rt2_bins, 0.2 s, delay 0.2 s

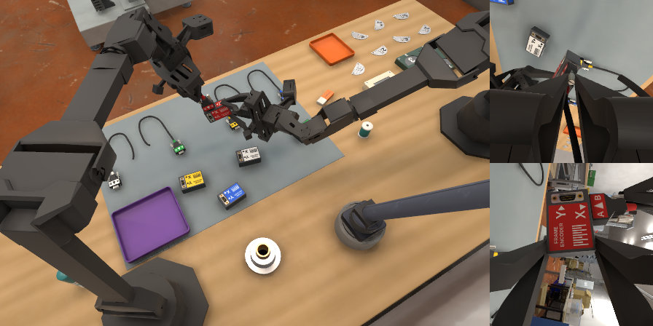R 366 132 135, 86 48 -15, 5 21 98, 39. L 386 196 189, -7 -31 -95, 97 21 -14, 6. Camera -88 302 678, 47 -21 -86, -48 -88 -5

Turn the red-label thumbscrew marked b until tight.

0 128 128 128 128 128 128 142 128 128 128 127 102 49 255
